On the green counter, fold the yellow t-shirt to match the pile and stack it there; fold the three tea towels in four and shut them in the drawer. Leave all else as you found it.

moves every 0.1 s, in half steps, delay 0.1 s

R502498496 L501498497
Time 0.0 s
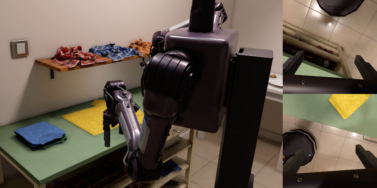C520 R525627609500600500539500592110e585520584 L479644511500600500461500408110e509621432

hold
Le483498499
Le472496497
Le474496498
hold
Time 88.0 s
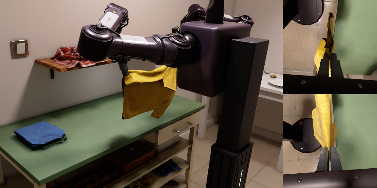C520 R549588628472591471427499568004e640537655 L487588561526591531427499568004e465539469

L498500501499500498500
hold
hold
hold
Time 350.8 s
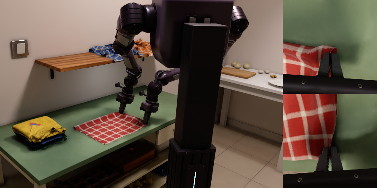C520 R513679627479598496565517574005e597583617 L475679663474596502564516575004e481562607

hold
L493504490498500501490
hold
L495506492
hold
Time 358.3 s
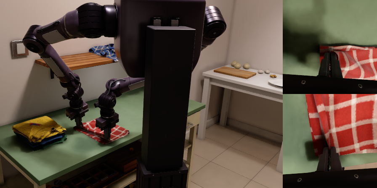C520 R465675573499598519568487572003e541583570 L423674604499595532568477570002e399549541

hold
L503498501
R503498498
hold
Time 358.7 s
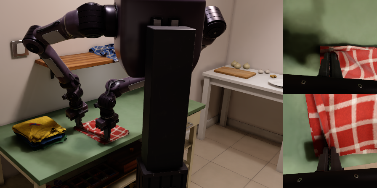C520 R465676573499598520568486572003e540583570 L423674604499594533568476569002e398549540

hold
R501500497497500502500 L499498496
R499500496493500504500 L497498495
R499498496494500506500 L496500493
R498498494494500506510 L495500492500500500510
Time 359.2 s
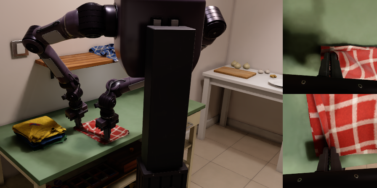C520 R465676573497598517568489573003e541583571 L422674604499594533568476569002e398549540

R499500496496500505506 L495498492500500500507
R501500494497500502514 L497498492500500500513
R502498496498500501500 L498498494
R501498497497500502505 L497498492500500500514
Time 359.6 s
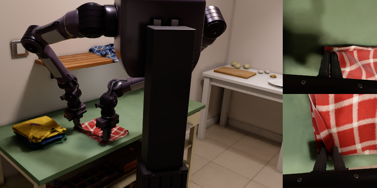C520 R464676572494599514568494573013e543584571 L421675602500595533568476570002e397549539

R497498495496500505500 L496498491
R493498490494500506511 L492496488500500500509
R490496485493498507500 L491494487
R486494483493498507500 L491492487500500500510
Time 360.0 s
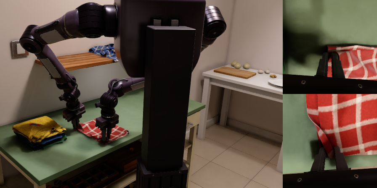C520 R463676571491599511568498573019e544584571 L419675601500595532568476570008e396548537

R489494483493500507500 L493492486
R492492488493500507503 L495490489500500500509
R498488494494496506500 L497484492501498502500
R503480498499494503500 L500478493499494503503
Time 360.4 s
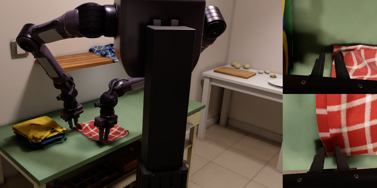C520 R460675568486599505568506573022e545584571 L417673598500595532568476570020e395547535

R508468502502492503500e509492518 L503470491497492502500
R511462502502492503504 L507464488495492503503
R512460504501492502500 L507462488495492503500
R513462506501492502500 L508462490497490502500
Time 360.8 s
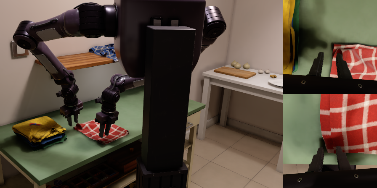C520 R461669568483598505563507577026e548583575 L417667596496595530564479574026e393544532

R518466510506488498500 L512466492502486499500
R525468517509482496505 L517470496504484495505
R531468525511480495500 L521472498503482493500
R542470535511480495503 L529470505503480491500
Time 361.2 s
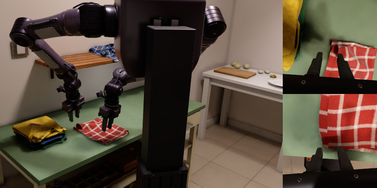C520 R465661571483598507555504583031e552582578 L419660595494595530557478580031e391541529

R550470544511480495500 L534468509504480492500
R557470551513480494500e538474535 L538468511504480492505
R563468556513480494500e544470538 L542468513504480492500
R566468560511480495505 L544470516504480492503e506496520
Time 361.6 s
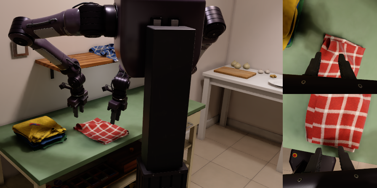C520 R475654580486598514542494591034e559578585 L426653597496595532542472586036e390540528

R569468565511482495500 L547470517504480492500
R573470567511482495503 L549468520504480492500
R573472567511480495500 L549472520504482492500
R574470569511480495500 L550472522504482492505
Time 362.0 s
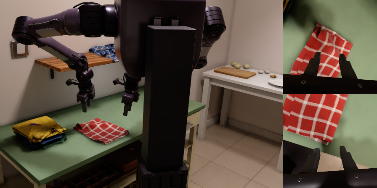C520 R490648595487597520528484595042e573571591 L436647601496594535526467591039e392540532

R573472567511480495500 L548474521504480492500
R571474564511480495505 L546474520504480492503
R566476564514480496500 L544476519504480492500
R564478561514480496500 L541478519504480492500e519504533
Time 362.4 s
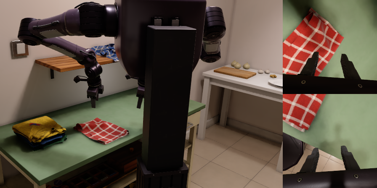C520 R506642610487596526512475596047e589563594 L446641606497593538511463592047e395542538

R558480552511482495500 L538482518504482492500
R551482548511482495505 L535482517504482492505
R542484542511480495500e537470495 L528486513503480491500
R534488533511480495503e533472495 L521488510503480491503
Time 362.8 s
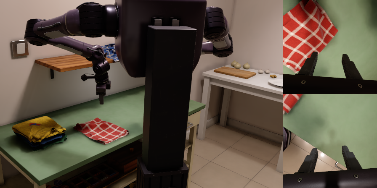C520 R518637623486593533496466594052e602556592 L455637610497592540495460591052e398543544

R522490522512480497500 L516492506504480492500
R513494513512482497500 L508494502504482492500
R509496506508490497500 L504496499502490496500
hold
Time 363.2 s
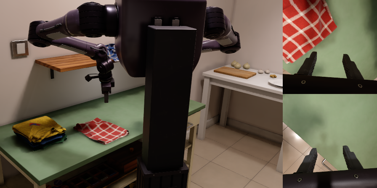C520 R524636628483591539481459589055e608551591 L458635612497591542478458588055e400545545

R499498498
R498498497500500500500
hold
hold
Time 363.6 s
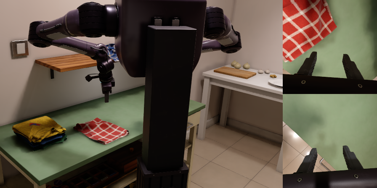C520 R524635629483590539480458588055e609551590 L459635612496591542477458588055e400545545

R498498497
L498498497
R499498498
R499498498
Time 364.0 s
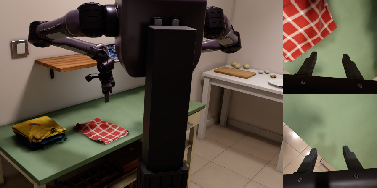C520 R524635628483590539480458588055e609551590 L458635612496591542477458588055e400545545

hold
hold
B500499501
B499494504
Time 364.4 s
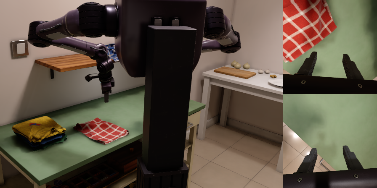C520 R523635629483590539480458588055e608551591 L458635612496591542477458588055e400545545

B498487509
B498479514
B497472519
B496466523
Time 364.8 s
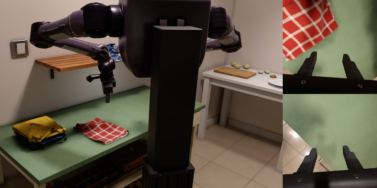C520 R525635629482590539477458588055e611551594 L461635611495591542474458587055e404545543

B496460527
B496455531
B495450535
L502500499 B495445538
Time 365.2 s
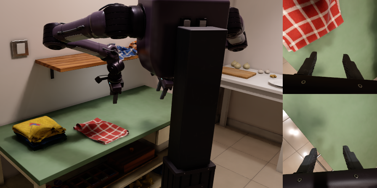C520 R533635632479590537469458585055e621551604 L470635608491591542467458584055e418545536

B495442540
B495440541
B494438542
B494436543
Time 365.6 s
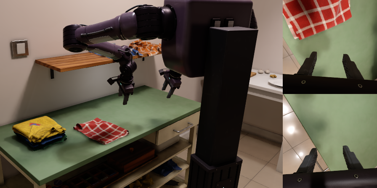C520 R542635638474590534459458581055e632551620 L483635606486591540456458580055e440545528

B494436544
B495437544
B495439542
B495440541
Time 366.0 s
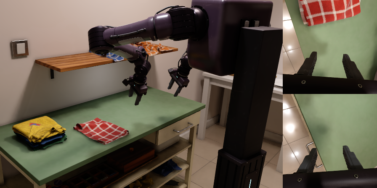C520 R552635645470590530448458575055e643551639 L497635606481591538446458573055e465545522

B495444539
B495448536
B495453532
B496458529
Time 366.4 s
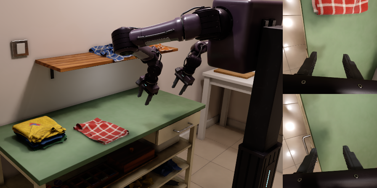C520 R559635653466590526440458568055e650551658 L509635607476591535438458566055e487545520

B496463525
B497469521
B497476516
B498484511
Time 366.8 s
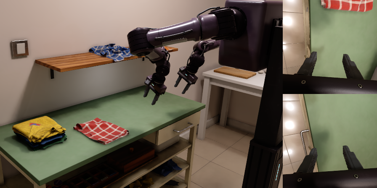C520 R563635658465590524435458564055e654551670 L517635609474591533433458562055e502545520

B499491506
hold
hold
hold
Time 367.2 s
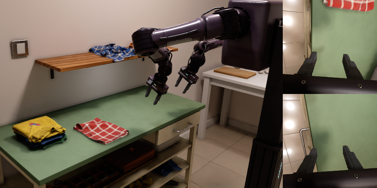C520 R564635659464590523434458562055e655551674 L518635609473591533432458561055e507545521

hold
hold
R499492503502500503500 L499490503502500503500
R491482508506500506500 L492482510504500507500
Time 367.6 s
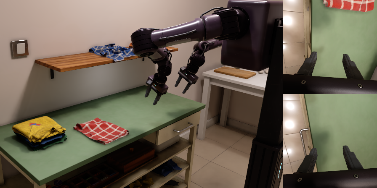C520 R563635658464590524434458562055e655551674 L518635609473590533433458560055e507545521

R483470514508502504500 L485472517504500507500
R477460520508502504500 L479462523504500507500
R472452526506500506500 L474450529505498508500
R465444530506500506500 L470442534507498507500
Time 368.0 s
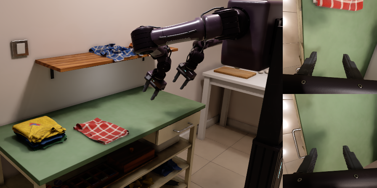C520 R559628662461587528437452560055e654550674 L514628613468588536435452559055e506543522

R463440534506500506500 L466438539506500506500
R458436535506502506500 L463436541504500507500
R457434536508502504500 L463434546505500508500e498474530
R456436539509500506500 L460436545505500508500e499470532
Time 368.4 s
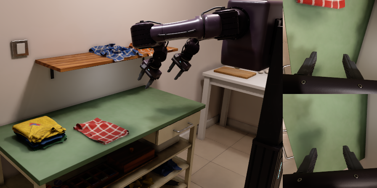C520 R550615670457584533439447559055e651546675 L506615623464584540437446556055e505539525

R456440539507500507500 L462440544504500507500
R458446537506502506500 L464444543504500507500
R460454534508502504500e471480503 L464454540505500508500
R463462531508500504500 L465462538505498508500
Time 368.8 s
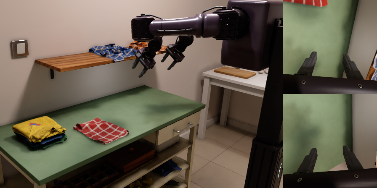C520 R540602679454581537442441556055e645542676 L497602633459581543440441554055e505533531

R462470530506500506500 L467470534504498507500
R460476531506500506500 L468474535504500507500
R462478532506500506500 L465478538505500508500
R460478534507502507500 L464480540507500507500
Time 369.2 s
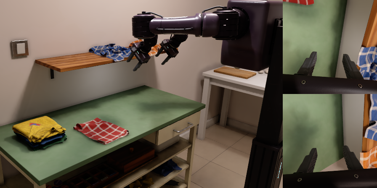C520 R531597687451577541444436553055e640539676 L489596641455577545443436552055e506531536

R457480536507502507500 L461480540504500507500
R455480534508500504500 L461480540504500507500
R457480533508500504500 L463482539504500507500e511494536
R459482532506500506500 L465484538504498507500e511492538
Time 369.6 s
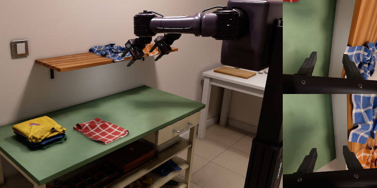C520 R521593695449573545447432550055e634538674 L480593651451573548446432550055e507531541

R462484530506500506500 L465482535507498507500e512496533
R467486526506500506500 L470484531507500507500e510500527
R472488523506502506500 L476488525504500507500
R478488517506502506500 L480490520504500507500
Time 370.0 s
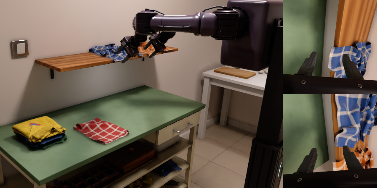C520 R512590702446569548450428547055e628537672 L473589659447568550450427546055e509529547

R483492511506500506500 L484492513504500507500
R490492507506500506500 L493494507504500507500
R498496501505500504500 L498496501
hold
